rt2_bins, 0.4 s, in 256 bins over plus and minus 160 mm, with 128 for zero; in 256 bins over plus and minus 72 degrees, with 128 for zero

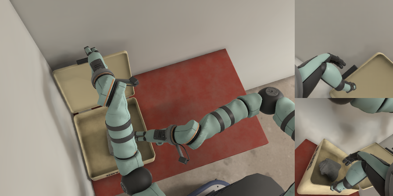R 462 150 937, 17 20 -97, 64 72 26, 64, tips 13 1 104, 18 78 105, 3 78 105. L 717 183 1150, 41 -3 -91, -91 6 -41, 55, tips 13 -6 104, 18 -73 105, 4 -74 106. Base. Camera 246 300 2106, 28 -19 -94, -53 -85 1

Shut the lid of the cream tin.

0 88 81 137 128 128 128 52 128 128 128 128 128 128 128 128 128 143 124 99 128 128 128 78 128 128 128 128 128 128 128 128 128 128 128 128
